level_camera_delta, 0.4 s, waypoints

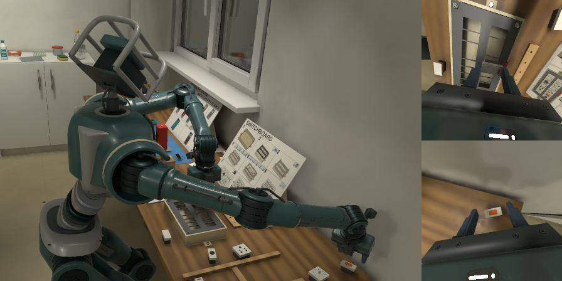R 502 744 974, 32 85 41, 79 0 -62, 62. L 31 719 1194, 0 100 0, 90 0 43, 44. Base. Camera 814, 3 38 92, 100 -9 0

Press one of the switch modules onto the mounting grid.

R500500500 L499505500500503500489 B500500500
